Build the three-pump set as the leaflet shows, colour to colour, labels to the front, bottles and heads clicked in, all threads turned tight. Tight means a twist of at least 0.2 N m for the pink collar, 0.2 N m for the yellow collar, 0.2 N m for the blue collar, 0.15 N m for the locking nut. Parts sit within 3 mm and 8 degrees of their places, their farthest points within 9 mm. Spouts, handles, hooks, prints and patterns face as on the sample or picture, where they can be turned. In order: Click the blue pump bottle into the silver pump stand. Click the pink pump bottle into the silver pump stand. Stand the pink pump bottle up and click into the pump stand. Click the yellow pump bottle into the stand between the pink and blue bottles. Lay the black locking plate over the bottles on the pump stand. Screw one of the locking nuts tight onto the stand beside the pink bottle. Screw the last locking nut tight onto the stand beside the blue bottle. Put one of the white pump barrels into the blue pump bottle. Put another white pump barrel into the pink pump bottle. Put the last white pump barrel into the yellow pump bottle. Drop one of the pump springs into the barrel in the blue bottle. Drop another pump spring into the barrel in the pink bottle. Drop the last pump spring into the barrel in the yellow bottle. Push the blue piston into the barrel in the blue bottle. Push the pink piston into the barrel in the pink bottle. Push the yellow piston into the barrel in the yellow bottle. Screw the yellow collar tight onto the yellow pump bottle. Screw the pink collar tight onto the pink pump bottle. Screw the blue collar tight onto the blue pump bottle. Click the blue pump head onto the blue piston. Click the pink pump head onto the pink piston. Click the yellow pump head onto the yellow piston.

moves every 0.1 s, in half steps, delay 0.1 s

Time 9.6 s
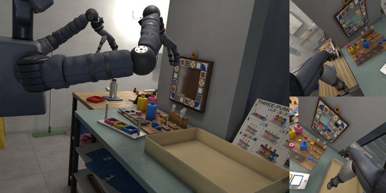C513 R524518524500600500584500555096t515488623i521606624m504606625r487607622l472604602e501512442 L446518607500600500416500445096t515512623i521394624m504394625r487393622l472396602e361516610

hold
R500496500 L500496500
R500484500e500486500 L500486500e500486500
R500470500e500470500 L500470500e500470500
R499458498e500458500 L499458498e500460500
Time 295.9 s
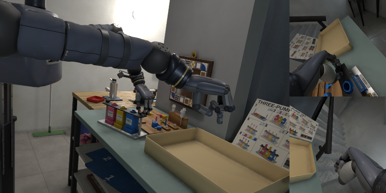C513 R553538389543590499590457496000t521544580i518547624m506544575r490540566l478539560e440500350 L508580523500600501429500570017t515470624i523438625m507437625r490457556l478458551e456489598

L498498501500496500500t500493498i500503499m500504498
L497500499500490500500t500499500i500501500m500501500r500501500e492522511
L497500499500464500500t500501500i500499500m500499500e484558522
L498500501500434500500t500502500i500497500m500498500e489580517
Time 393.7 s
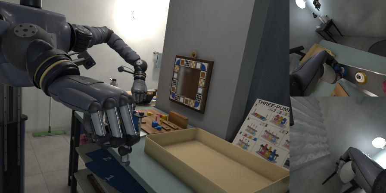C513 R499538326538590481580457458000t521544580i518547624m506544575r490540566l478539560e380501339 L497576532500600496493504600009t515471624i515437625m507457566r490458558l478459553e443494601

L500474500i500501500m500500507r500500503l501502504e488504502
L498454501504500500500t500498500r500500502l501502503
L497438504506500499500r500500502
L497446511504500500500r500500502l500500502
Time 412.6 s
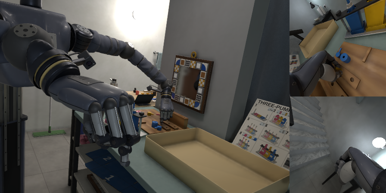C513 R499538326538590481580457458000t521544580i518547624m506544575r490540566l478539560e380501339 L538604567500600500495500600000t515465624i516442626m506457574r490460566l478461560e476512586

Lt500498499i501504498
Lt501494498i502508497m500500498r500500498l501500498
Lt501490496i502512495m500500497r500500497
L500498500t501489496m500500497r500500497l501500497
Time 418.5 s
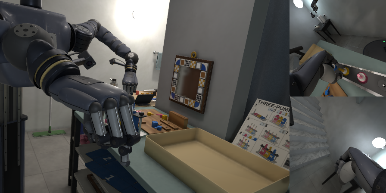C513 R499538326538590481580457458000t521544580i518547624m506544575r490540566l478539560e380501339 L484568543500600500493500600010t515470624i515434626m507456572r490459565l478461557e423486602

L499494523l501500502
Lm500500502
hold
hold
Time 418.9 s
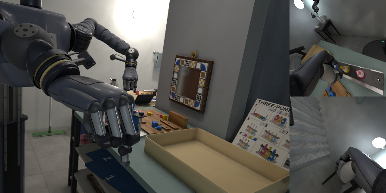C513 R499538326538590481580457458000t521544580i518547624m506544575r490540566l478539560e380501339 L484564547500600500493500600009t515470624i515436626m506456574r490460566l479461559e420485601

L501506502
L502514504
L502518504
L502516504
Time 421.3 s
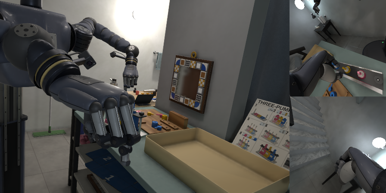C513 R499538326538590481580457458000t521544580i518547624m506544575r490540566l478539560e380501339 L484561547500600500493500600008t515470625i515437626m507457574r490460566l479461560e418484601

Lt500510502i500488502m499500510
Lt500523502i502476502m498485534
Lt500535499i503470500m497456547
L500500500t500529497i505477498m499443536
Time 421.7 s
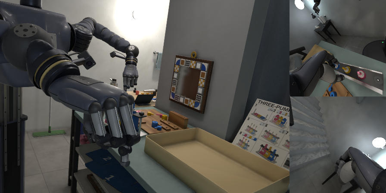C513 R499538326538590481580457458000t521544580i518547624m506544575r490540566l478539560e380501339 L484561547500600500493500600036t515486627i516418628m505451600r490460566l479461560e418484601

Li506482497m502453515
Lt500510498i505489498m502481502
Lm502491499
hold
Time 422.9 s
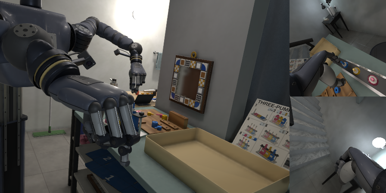C513 R499538326538590481580457458000t521544580i518547624m506544575r490540566l478539560e380501339 L494557543500600500470500595057t515489624i523417625m506416625r490460566l479461560e423483601

L553498481499466498500t500495500i500501500m500502500r500500499l500500499
L548498484499474498500t500499500i500504500m500503500r500500499l501500500
L540498486500482500500t500497500i500505500m500505500r499500500
L523498492500490500500t500498500i500505500m500505500r500500501
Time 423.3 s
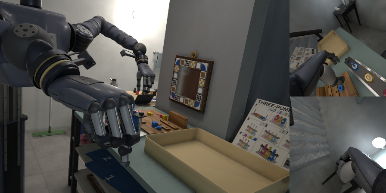C513 R499538326538590481580457458000t521544580i518547624m506544575r490540566l478539560e380501339 L505556540499600500449500586048t515484624i523421626m506420625r490460566l479461559e432481601

Lt500496500i500501500m500501500r500500499
Lt500499500i500502500m500502500r501500500
L498500501t500497500i500503500m500502500
Lt500501500i500501500m500501500 B500500501
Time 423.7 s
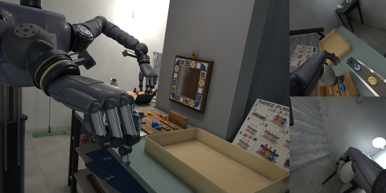C513 R499538326538590481580457458000t521544580i518547624m506544575r490540566l478539560e380501339 L507556539500600500447500585043t515482624i523424626m506424625r490460566l479461560e434481600

Lr499500500 B500500508
B500500522
R502500504 L499500503 B500500539
R503498505 B500500552
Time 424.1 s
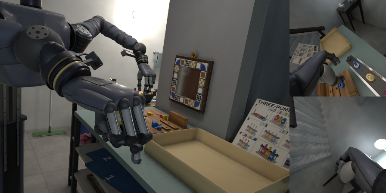C513 R505539331539590483582457461000t521544580i518547624m506544575r490540566l478539560e384501339 L505556544500600500444500583043t515482624i523425626m506424625r490460566l479461560e431481602

R503498505 L498500505 B500500562
B500500568
R501500502 L498500501 B500500570
B500500569
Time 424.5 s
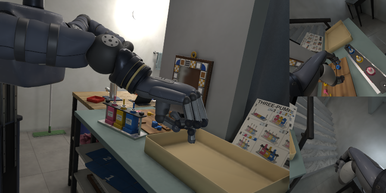C513 R528538353542590489587457475000t521544580i518547624m506544575r490540566l478539560e409501341 L492556563500600500431500572043t515482624i523425626m506424625r490460566l479461560e408481608

B500500564
B500500555
B500500543
R498500496 L501500497 B500500529
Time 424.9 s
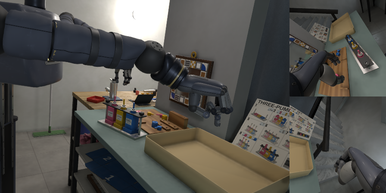C513 R551538386543590498590457494000t521544580i518547624m506544575r490540566l478539560e436501348 L472556584500600499417500556043t515483624i523425626m506424625r490460566l479461560e383481610

B500500514
R498500492 L503498496
L503498496
R499500498
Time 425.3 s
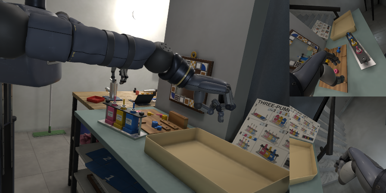C513 R555538392543590499590457497000t521544580i518547624m506544575r490540566l478539560e443501351 L468556587500600499415500553043t515483624i523425626m506424625r490460566l479461560e376481610

hold
hold
hold
hold
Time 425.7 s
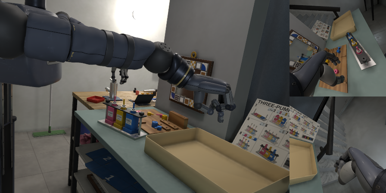C513 R554538392543590500590457497000t521544580i518547624m506544575r490540566l478539560e442501351 L469556587500600499415500553043t515483624i523425626m506424625r490460566l479461560e376481610

L516508501500498500500
L536516504500494500500
L555526505500484500500
L565530509500474500500
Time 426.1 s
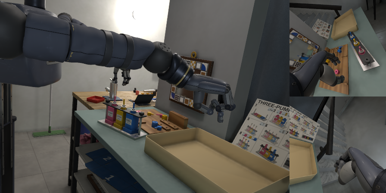C513 R554538391543590500590457497000t521544580i518547624m506544575r490540566l478539560e442501351 L472558587500600499414500551043t515483624i523425626m506424625r490460566l479461560e380482611

L565530507500468500500
L561528504502466499500
L556526504502464499500
L557526506502464499500
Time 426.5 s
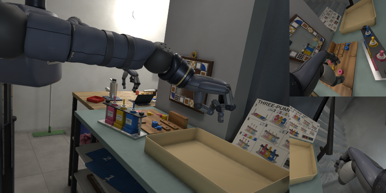C513 R554538392543590499590457497000t521544580i518547624m506544575r490540566l478539560e442501351 L488565589499600500404500528043t515483624i523425626m506424625r490460566l479461560e393485615

L558526508500464500500
L558526508499464498500
L557526506501464497500
L557526506502464499500
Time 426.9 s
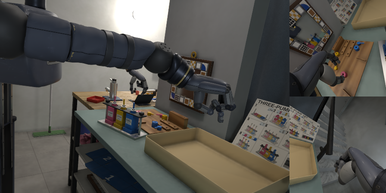C513 R554538392543590499590457497000t521544580i518547624m506544575r490540566l478539560e442501351 L499570590500600499400500505043t515483624i523425626m506424625r490460566l479461560e403495617

L557524506502462499500
L557526506500462500500
L557528506500464500500
L557526506502466499500
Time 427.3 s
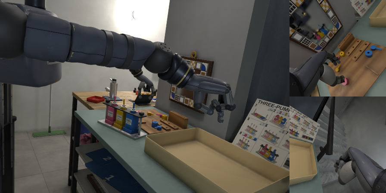C513 R554538392543590500590457497000t521544580i518547624m506544575r490540566l478539560e442501351 L513577591500600499403500474043t515483624i523425626m506424625r490460566l479461560e415509617

L557526506502464499500
L556526504500464500500
L556526504500466500500e565546468
L557526506502464499500
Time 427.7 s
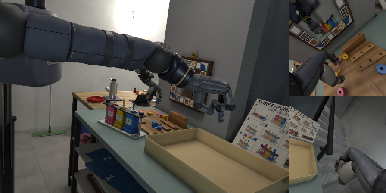C513 R554538392543590499590457497000t521544580i518547624m506544575r490540566l478539560e442501351 L525583593500600499414499450043t515483624i523425626m506424625r490460566l479461560e427522612

L559526505502464499500
L559530505500466500500
L562534506501470502500
L560536507502476499500
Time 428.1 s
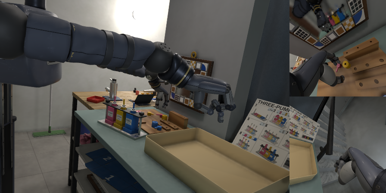C513 R554538392543590499590457497000t521544580i518547624m506544575r490540566l478539560e442501351 L537588594500600499428499431043t515483624i523425626m506424625r490460566l479461560e442531603

L540534504502486499500
L519530501
L505516502
hold
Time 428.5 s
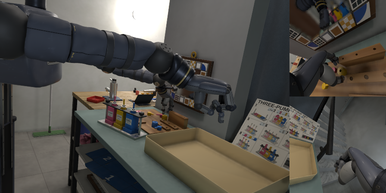C513 R555539392543590500590457497000t521544580i518547624m506544575r490540566l478539560e442501351 L546596595500600500436499423043t515483624i523425626m506424625r490460566l479461560e451536594

L498500501
hold
hold
L500500500
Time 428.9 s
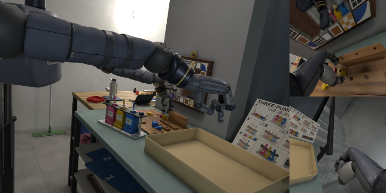C513 R554538392543590500590457497000t521544580i518547624m506544575r490540566l478539560e442501351 L546596595500600500436500423043t515483624i523425626m506424625r490460566l479461560e451537594

L498502501
L497510506
L494518510
L496522509
L496524505
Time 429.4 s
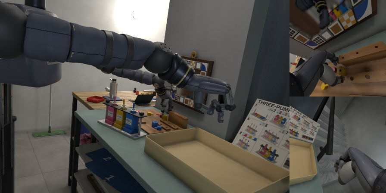C513 R554538392543590500590457497000t521544580i518547624m506544575r490540566l478539560e442501351 L545598596500600500436500423043t515483624i523425626m506424625r490460566l479461560e451537594

L498522501
L500518500
hold
hold
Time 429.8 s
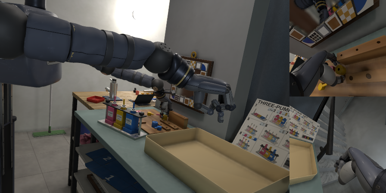C513 R554538392543590500590457497000t521544580i518547624m506544575r490540566l478539560e442501351 L545602597500600500436500423043t515483624i523425626m506424625r490460566l479461560e450539593

L500500500
hold
Lt500496500i500505500m500504500
Lt500489500m500511500
Li500506500m500507500
Lt500495500i500506500m500505500
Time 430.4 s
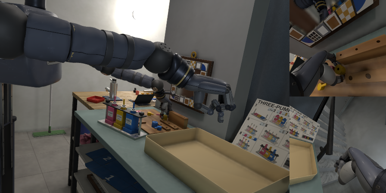C513 R554538392543590500590457497000t521544580i518547624m506544575r490540566l478539560e442501351 L545603597500600500436500423035t515478625i523428626m506429625r490460566l479461560e451539593

Lt500500499i500501500m500501500
Lt500496499i500501499m500504499r500500499l500500499
Lt501490498i500502499m500505498r500500497l500500497
Lt501488498i500505499m500506498
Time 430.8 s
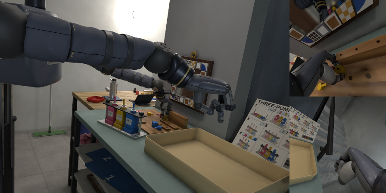C513 R554538392543590500590457497000t521544580i518547624m506544575r490540566l478539560e442501351 L545603596500600500436500423028t515475624i523432625m506432626r490460566l479461559e451539593

L500496500r500500497l501500497
L500482500t500489497i499505499m500507498r500500497
L499464498500498500500l501499498e497482511
L493440490500496500500t500493498i499503499m499505498r500500497l500500498e498474517
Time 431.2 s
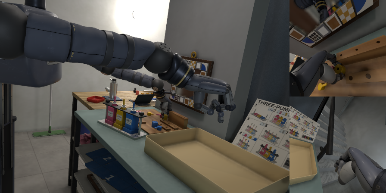C513 R554538392543590500590457497000t521544580i518547624m506544575r490540566l478539560e442501351 L545601597500600500436500423026t515473624i524432625m507432625r490460562l479461556e450539593

L486420478500494500500l500500498e494472519
L474418455500490500500t500492498m500506498r500499497l500500498e495476516
L463424434500488500500t500490498l500499498
L456438419501486502500t500489497i500504499
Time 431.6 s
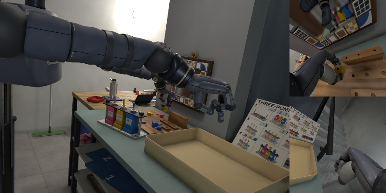C513 R554538392543590500590457497000t521544580i518547624m506544575r490540566l478539560e442501351 L542586591501600500440500420026t515474624i523433625m506433625r490460559l479460553e449533597

L453448414499484503500t501488497m500506498r500499499l500499499
L452456408498484501500r500499499l500499499
L450460404500484500500m499507498r500499499
L448464405501484502500r500499499
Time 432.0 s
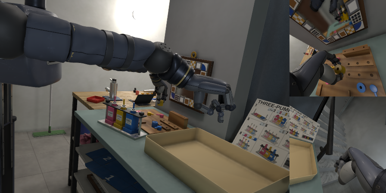C513 R554538392543590500590457497000t521544580i518547624m506544575r490540566l478539560e442501351 L532574573501600500449500414026t515474624i524433625m507432625r490459557l478459552e451533596

L450466404499486503500e537492472
L454470411498488501500e544444486
L460474424498488501500e550406492
L460476428499488503500e551396485
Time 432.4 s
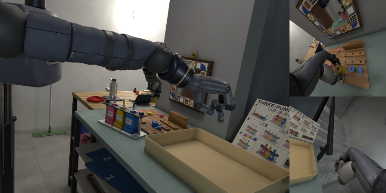C513 R554538392543590500590457497000t521544580i518547624m506544575r490540566l478539560e442501351 L521567553501600500458500409026t515474624i524433625m506433625r490458556l478459551e458530591

L454472420499486503500e555394467
L448468410499484503500e558396447
Re500504500 L448466405499484503500e553406434
L448464405498484501500e548418423
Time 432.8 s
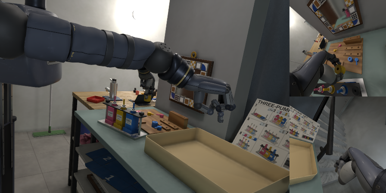C513 R554538392543590499590457497000t521544580i518547624m506544575r490540566l478539560e442501351 L511561536501600500468500405026t515474624i524433625m506433625r490458556l478459551e470508584

L449466407500486500500e541430420
L454470416501490502500e534444419
L463476434e522452439
L474484455t500490498r499499499e512464458
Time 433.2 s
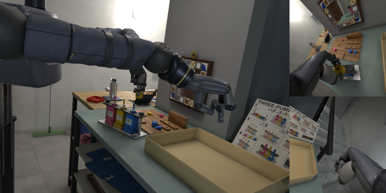C513 R554538392543590500590457497000t521544580i518547624m506544575r490540566l478539560e442501351 L502555519501600500476501403026t515474624i524433625m506433625r490458556l478459551e479492568

L488492477t500491498m500506498e505480479
Lt500493499i500503500e502496495
L501500502498500501500m500505499
Lm500505498
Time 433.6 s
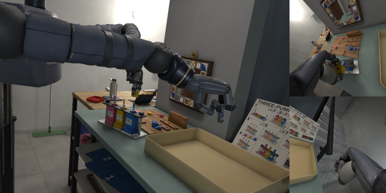C513 R554538392543590500590457497000t521544580i518547624m506544575r490540566l478539560e442501351 L497552511500600500478500403026t515474624i524433625m506433625r490457556l478458551e480488562

Lt500491498i499502499r500500501 B500500502
B500500513
B500500530
R501498506 B500500547
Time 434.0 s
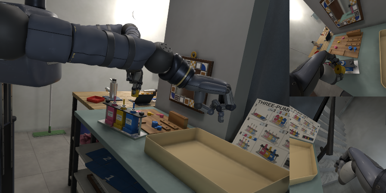C513 R555539393543590500590457498000t521544580i518547624m506544575r490540566l478539560e444501352 L497552512500600500479500402026t515474624i523433625m506433625r490457556l478458551e479488564

R503498510 B500500559
L499502507 B500500563
R500500504 B500500561
L497498499 B500500552
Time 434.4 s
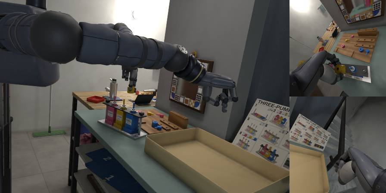C513 R567538423542590507589457513000t521544580i518547624m506544575r490540566l478539560e464501363 L490552531500600500495500400026t515474624i523433625m506433625r490457557l478458551e464488578

B500500538
R499500494 L500498496 B500500519
R499500494
R498500492 L502500495
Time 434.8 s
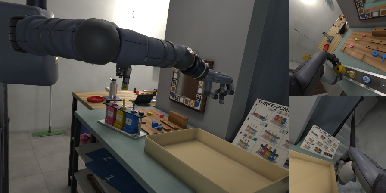C513 R573538446541590512587457524000t521544580i518547624m506544575r490540566l478539560e477501374 L483552543500600500507500400026t515474624i523433625m506433625r490457557l478458551e451488587

hold
R500498500
hold
hold
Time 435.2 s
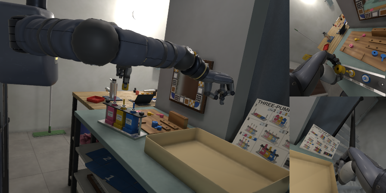C513 R572539444541590512587457523000t521544580i518547624m506544575r490540566l478539560e477501373 L483552542500600500507500400026t515474624i523433625m506433625r490457557l478458551e452488586

hold
hold
L504506498
L506514499e504492491
